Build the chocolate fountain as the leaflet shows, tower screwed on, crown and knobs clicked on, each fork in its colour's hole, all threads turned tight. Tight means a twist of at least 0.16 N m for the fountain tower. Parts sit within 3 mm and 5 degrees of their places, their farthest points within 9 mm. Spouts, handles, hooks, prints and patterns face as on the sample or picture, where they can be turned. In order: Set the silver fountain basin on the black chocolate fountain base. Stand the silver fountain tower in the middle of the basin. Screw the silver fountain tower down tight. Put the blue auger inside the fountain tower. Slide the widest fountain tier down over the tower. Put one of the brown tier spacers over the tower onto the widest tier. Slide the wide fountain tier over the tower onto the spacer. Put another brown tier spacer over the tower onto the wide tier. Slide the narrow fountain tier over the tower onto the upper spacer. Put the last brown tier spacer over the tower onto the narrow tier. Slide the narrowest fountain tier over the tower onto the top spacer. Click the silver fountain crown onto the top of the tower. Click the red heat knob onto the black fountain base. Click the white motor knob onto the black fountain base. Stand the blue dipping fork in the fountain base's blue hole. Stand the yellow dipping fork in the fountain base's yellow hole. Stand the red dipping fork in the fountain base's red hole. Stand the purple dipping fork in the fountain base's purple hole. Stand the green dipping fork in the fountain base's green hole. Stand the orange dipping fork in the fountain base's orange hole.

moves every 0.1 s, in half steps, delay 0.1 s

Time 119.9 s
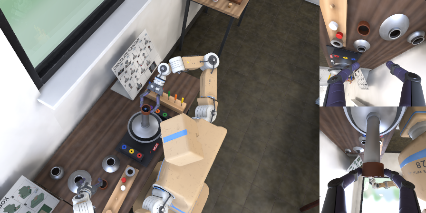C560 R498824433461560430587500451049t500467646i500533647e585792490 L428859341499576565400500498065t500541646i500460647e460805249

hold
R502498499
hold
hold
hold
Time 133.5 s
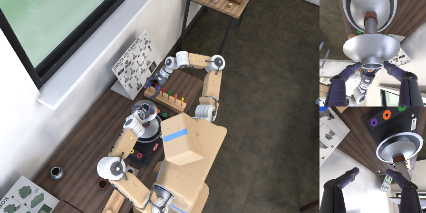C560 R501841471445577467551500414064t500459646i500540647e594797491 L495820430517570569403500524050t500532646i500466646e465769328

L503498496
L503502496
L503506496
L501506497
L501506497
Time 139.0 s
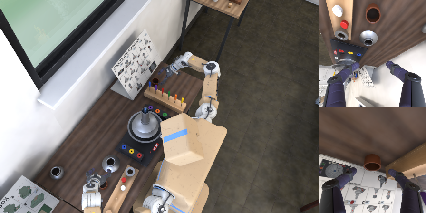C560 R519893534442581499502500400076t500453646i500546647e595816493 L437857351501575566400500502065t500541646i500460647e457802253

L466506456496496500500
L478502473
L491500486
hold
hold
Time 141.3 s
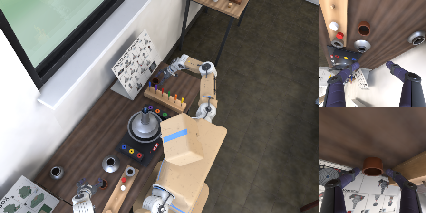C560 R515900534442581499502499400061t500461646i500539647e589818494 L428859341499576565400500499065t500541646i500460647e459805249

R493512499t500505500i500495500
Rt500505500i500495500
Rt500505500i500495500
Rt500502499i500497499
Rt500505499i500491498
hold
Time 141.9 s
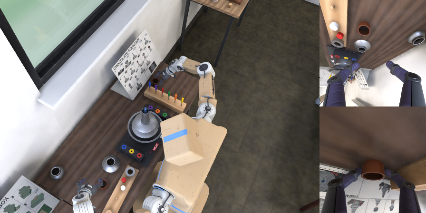C560 R513903534442581499502500400051t500466646i500534647e587819494 L428859341499576565400500499065t500541646i500460647e460805249

R501494497t500506499i500491498
R501482497
R500464496
R498432487501492502500
R498404477500484500500
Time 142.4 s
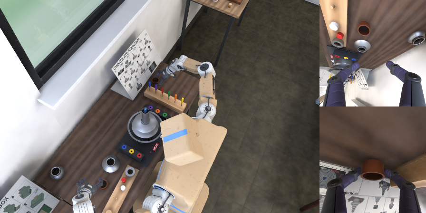C560 R513900534442581499502500400050t500466646i500533646e588818494 L428859341499576565400500499065t500541646i500460647e460805249

R496394464500478500500
R494394454500476500500
R494394450500474500500
R493394448499474498500
R489398441497474499500
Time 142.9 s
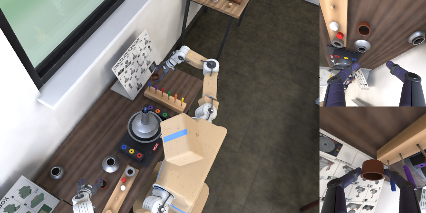C560 R512875525442581489519501402050t500466646i500533646e592809493 L428859341499576565400500499065t500541646i500460647e459805249

R487406431497474499500
R487418417500474500500e493466495
R487432409500474500500e497468495 Le501492502
R486436402498474501500
R486438400497474499500
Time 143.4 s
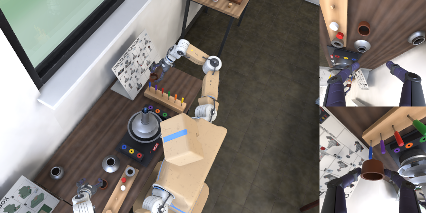C560 R508853507446581477540501408050t500466646i500533646e592801492 L428859341499576565400500499065t500541646i500460647e460805249

R486440400499474498500
R485440399497474499500
R485440399498474501500e478462491
R484440401498474501500
R486440400498474501500 L502496499
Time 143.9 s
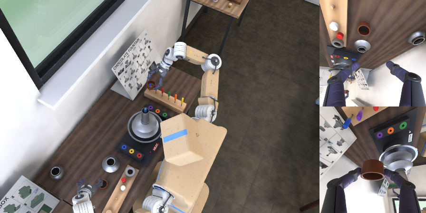C560 R504838481453581466559500420050t500466646i500533646e589794491 L428859341499576565400500499065t500541646i500460647e460804249

R485440403498474501500
R485442403498474501500
R486440400497474499500
R486444400497476499500
R486450400498476501500e455458475
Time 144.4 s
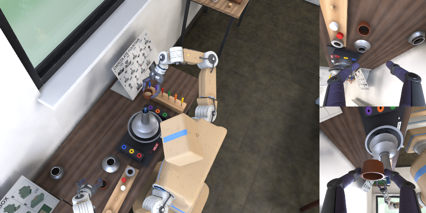C560 R499823456462581456576500435050t500466646i500533646e580784487 L428859341499576565400500499065t500541646i500460647e460804249

R487468409498478501500
R491484420498480501500
R493496444498486501500
R497500466498492501500
R500500487
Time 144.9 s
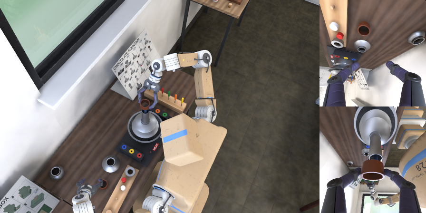C560 R496816434471581450586500450050t500466646i500533646e570777483 L428859340499576565400500499065t500541646i500460647e460804249

hold
hold
hold
hold
hold
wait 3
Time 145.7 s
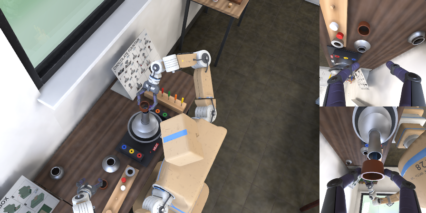C560 R495817432471581449587500451050t500466646i500533646e569777483 L428859340499576565400500499065t500541646i500460647e460804249

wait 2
R507508501
R509518500
R511530499
R509536500
R507540501
R504540500
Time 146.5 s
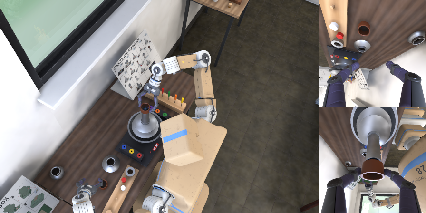C560 R497823432471581449587500451050t500466646i500533646e570781485 L428859340499576565400500499065t500541646i500460647e460804249

R504548500
R504562500
R503576501e497530512
R503580501
R504574500
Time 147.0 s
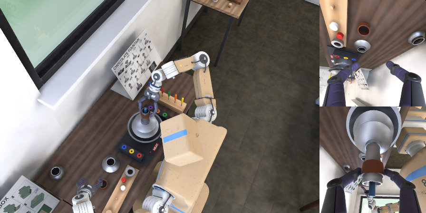C560 R497838432471581449587500451050t500466646i500533646e570788488 L428859340499576565400500499065t500541646i500460647e460804249

R504564500
R503544501
R503522501
hold
hold
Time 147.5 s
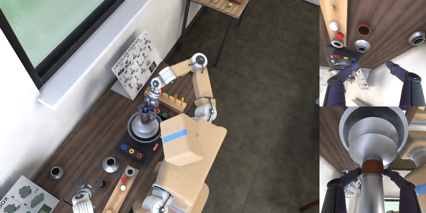C560 R497852432471581448587499451050t500466646i500533646e569794491 L428859340499576565400500499065t500541646i500460647e460804249

hold
Rt500503500i500496500 L510512515503506501500t500506500i500494500
Rt500499500i500499500 L515528531503514501500
R506488508t500498500i500502500 L522546550502522499500
R510476515t500496500i500504500 L526556563504528500500
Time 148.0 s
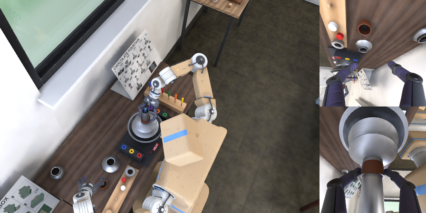C560 R497852432471581449587500451052t500465646i500534647e569794491 L429863345503576565400500505074t500546646i500455647e458804251

R516458528500502500500t500494500i500507500 L530564572506532499500
R520448537500508500500 L532564571506532499500
R522450550499518503500 L532566571506532499500
R516464561497528504500 L531564569506532499500e456524583
R510478573497534504500 L528560564506530499500e463526584
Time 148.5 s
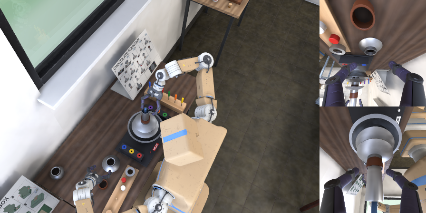C560 R501842442465580451582501443064t500459646i500540647e577793491 L437881363523573565406501533076t500547646i500454647e446807267

R505492580496534502500 L521548552504524500500e473526573
R501498581496534502500 L515532535504516500500e482520551
R501502581497534504500 L510518522503508501500
R501502572499530503500 L506508508
R500500560499526503500 L503500501
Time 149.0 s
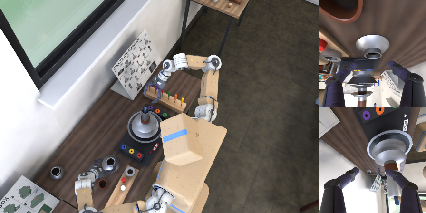C560 R501841463450577461561500421065t500459646i500540647e590799492 L442890373534571562412500548076t500547646i500454647e440812283

R499500540500518500500
R500500524500512500500
hold
R501498502 L501498497500502500500
R501496497
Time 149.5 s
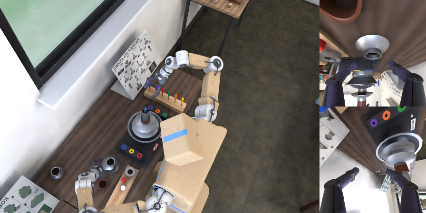C560 R501841472445577467551499414065t500459646i500540647e593801492 L442891373534571562412500548076t500547646i500454647e440812284

hold
hold
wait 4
R500496496
hold
hold
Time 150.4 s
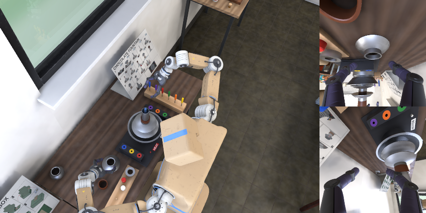C560 R501841471445577467551500414065t500459646i500540647e593801492 L442891373534571562413500549076t500547646i500454647e440812284

R501498497
hold
L502498499t500495500i500505500
L504504503
L505510506t500495500i500505500
L505520511t500495500i500505500
L507526514t500495500i500505500
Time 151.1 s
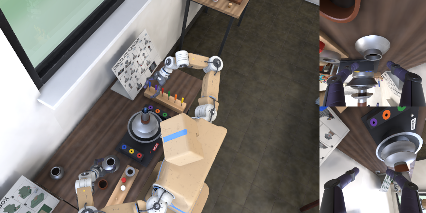C560 R501841471445577467551500414065t500459646i500540647e592801492 L442892374534571562413500549066t500541646i500459647e440813285

L508530516t500495500i500505500
L509528514t500495500i500505500
L507520510t500495500i500505500
L505512506t500495500i500505500
Lt500495500i500499500
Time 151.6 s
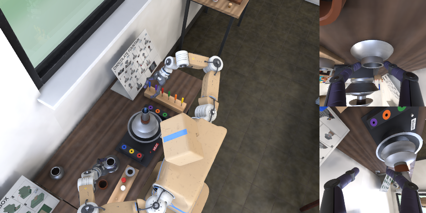C560 R500841471445577467551500414065t500459646i500540647e592801492 L444899378535571562413500549053t500534646i500465647e439818289

Lt500497499i500505499
Lt500495499i500511498
Lt500495499i500513498
Lt500494499
L501496497
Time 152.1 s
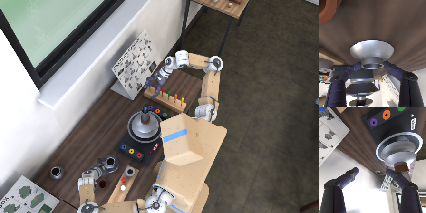C560 R501841471445577467551500414065t500459646i500540647e593801492 L444900379534571562413500549050t500533646i500466646e439818290

L503486496t500493498
L505468497
L515436495
L530410492
L547402491e510448464
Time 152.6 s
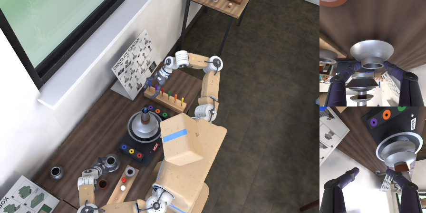C560 R500841471445577467551500414065t500459646i500540647e593801492 L446891378534571562413500548050t500533646i500466646e439815287

Re499494498 L557406495e509448472
L561410506e509452487
L561408520e506454499
L559410530e505454515
L555410536e505452524
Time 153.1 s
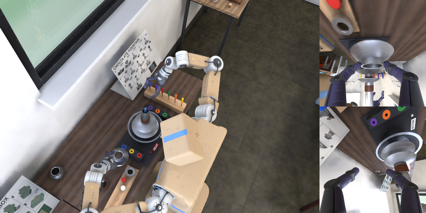C560 R500841471445577467551500414065t500459646i500540647e593800492 L460868380534571562412499548050t500533646i500466646e442802281

L550410540e507450532
L548410544502500499500e509450538
L546410545e512450543
L545410547e515450546
L541410549e519450549
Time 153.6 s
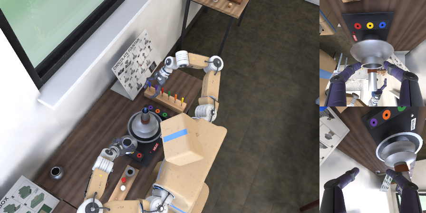C560 R501841471445577467551500414065t500459646i500540647e593800492 L473845391534571562412500548050t500533646i500466646e445789290

L539412550
L538408553
L536410552
L535410554
L537416558
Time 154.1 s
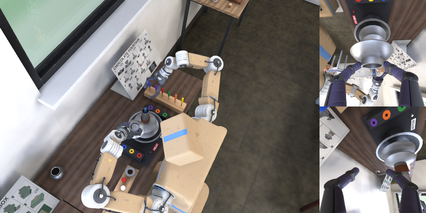C560 R501841471445577467551500414065t500459646i500540647e593800492 L482823405534571562412500548050t500533646i500466646e451776302

L540436570
L540464578
L541496585e535492587
L537522578
L525534552
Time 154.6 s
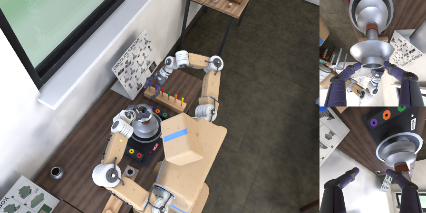C560 R501841471445577467551500414065t500459646i500540647e593800492 L493813425534571562413500549050t500533646i500466646e461769321

L511534523
L502524504
L501514497
hold
hold
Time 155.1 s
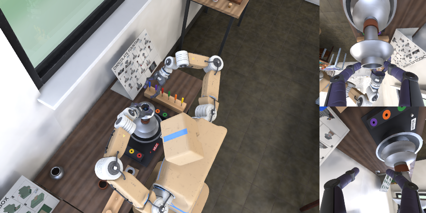C560 R500841471445577467551500414065t500459646i500540647e593800492 L495820430534570562412500548050t500533646i500466646e462772329

hold
hold
L500498496
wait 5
L502496495
hold
hold
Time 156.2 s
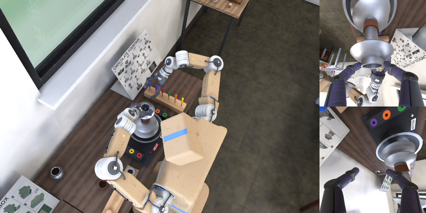C560 R501841471445577467551500414065t500459646i500540647e593800492 L495820430534570562412500548050t500533646i500466646e462772329

hold
L501498497
L501502497
L500504496
L502506495
L502508495
L500508496
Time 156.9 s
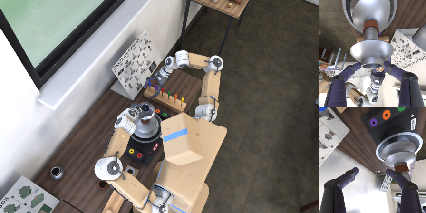C560 R501841471445577467551500414065t500459646i500540647e593800492 L495821430534570562412500548050t500533646i500466646e461772329

L500508496
L500508496
L503508496
L501508497
L501508497
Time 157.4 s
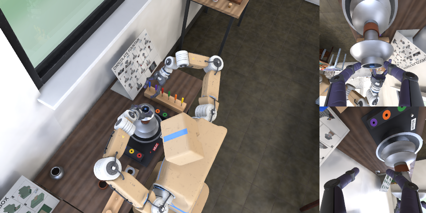C560 R501841471445577467551500414065t500459646i500540647e593800492 L495824430534570562412500548050t500533646i500466646e460774329

L500506496
hold
hold
hold
L501508497
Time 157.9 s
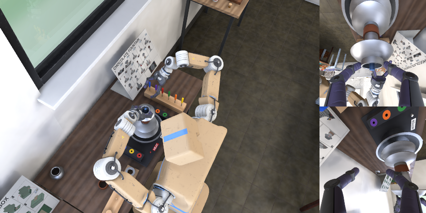C560 R501841471445577467551500414065t500459646i500540647e593800492 L495826430534570562412500548050t500533646i500466646e460775329

L501522497
L501546497
L500562496
L500570496e486534513
L500566496e489532514
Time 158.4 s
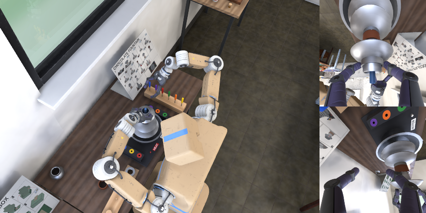C560 R501841471445577467551500414065t500459646i500540647e593800492 L495835430534570562412500548050t500533646i500466646e457779331

L500544496
L500522496
hold
L501500497
hold
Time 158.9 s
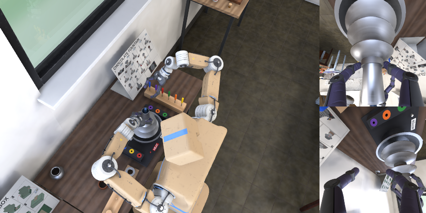C560 R501841471445577467551500414065t500459646i500540647e593800492 L495845430534570562412500548050t500532646i500466647e455784333

hold
Lt500495500i500508499
Lt500498500i500503500
Lt500501500i500499500
Lt500503500i500497500
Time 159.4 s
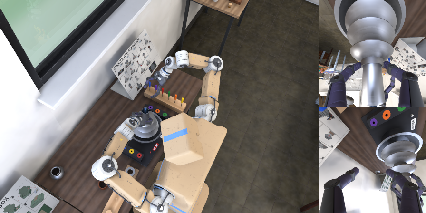C560 R501841471445577467551500414065t500459646i500540647e593800492 L495846430534570562412500548051t500533646i500466647e455784333

Lt500505500i500495500
Lt500513500i500487500
Li500490500
hold
hold
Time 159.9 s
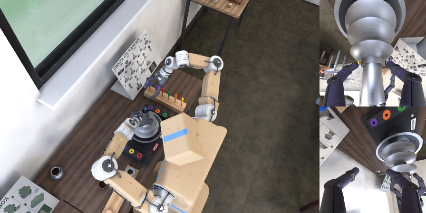C560 R501841471445577467551500414065t500459646i500540647e593800492 L495846430534570562412500548073t500545646i500455647e455784333

hold
L500496496
L497488488
L491478476
L482462458
L471456443500498500500
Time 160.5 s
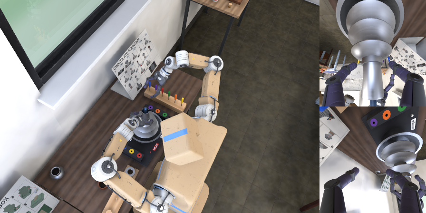C560 R501841471445577467551500414065t500459646i500540647e593800492 L494844429534570562412500548077t500547646i500454647e455783330

L460478426500496500500
L451510417500494500500e470506419
L447536412499494498500e469520417
L446550415499494498500
L449556418498492501500
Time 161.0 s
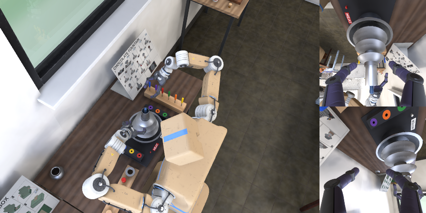C560 R501841471445577467551500414065t500459646i500540647e593800492 L483842410531570564410499545077t500547646i500454647e448782311

L450556420498492501500
L450554420498494501500
L449556416500494500500e494538419
L449556418500494500500e500538420
L448556419500494500500
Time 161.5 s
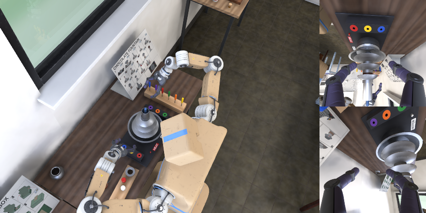C560 R501841471445577467551500414065t500459646i500540647e593800492 L469857390527570566408500539077t500547646i500454647e443793289

L449554420498494501500
L448556419498492501500
L450554420500492500500
L450556420500492500500
L449556418500492500500
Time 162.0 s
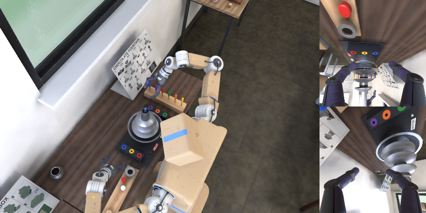C560 R501841471445577467551500414065t500459646i500540647e593800492 L455872369523570567406500533077t500547646i500454647e446804269

L449556418498494501500
L449554420498494501500
L449554420498494501500
L456548430500494500500e517534472
L464542439500494500500e516528479
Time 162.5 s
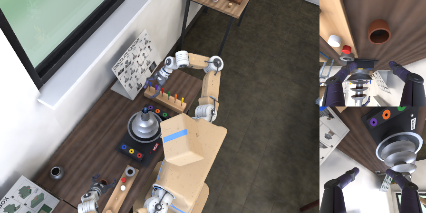C560 R500841471445577467551500414065t500459646i500540647e593800492 L443885351520570569404500528077t500547646i500454647e453813255

L476528458
L486514476498496501500
L493504490
hold
L502498499
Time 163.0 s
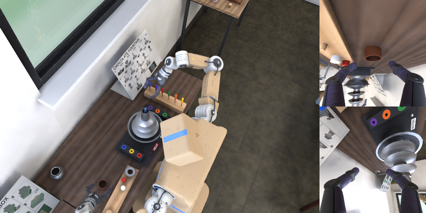C560 R500841471445577467551500414065t500459646i500540647e593800492 L435894339517570569403500524077t500547646i500454647e456817252

hold
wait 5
L502496504
hold
hold
L502498499
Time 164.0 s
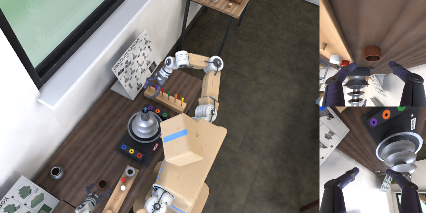C560 R500841471445577467551500414065t500459646i500540647e593800492 L435894339517570569403500524077t500547646i500454647e455817252

hold
Lt500495500i500505500
L504504503
L503512507t500495500
L504520513t500495500i500505500
L503526516t500495500i500505500
L504528518t500495500i500505500
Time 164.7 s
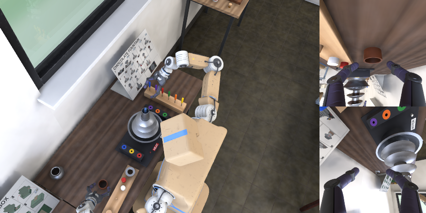C560 R500841471445577467551500414065t500459646i500540647e593800492 L435897341517570569403500524066t500541646i500459647e454818254

L503526516t500495500i500505500
L503518512t500495500i500505500
L503512507t500495500i500505500
Lt500495500i500505500
Lt500498499i500504499
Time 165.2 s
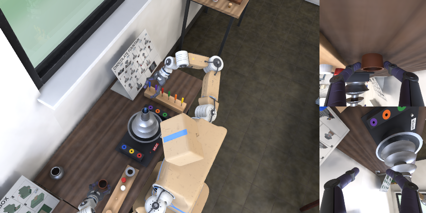C560 R500841471445577467551500414065t500459646i500540647e593800492 L436903345517570569403500524052t500534646i500465647e451820258

Lt500495499i500509498
hold
Lt500494499
L502496499
L503484501
L504466505
L512440516
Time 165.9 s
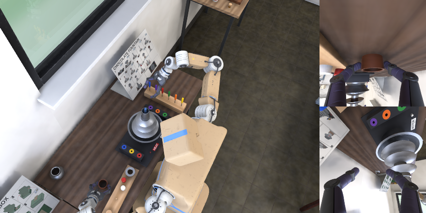C560 R500841471445577467551500414065t500459646i500540647e593800492 L436903345517571569403500524050t500533646i500466646e451820258

L525418533
L538414551e493468508
L545420562e484466521
L548424568
L548426568
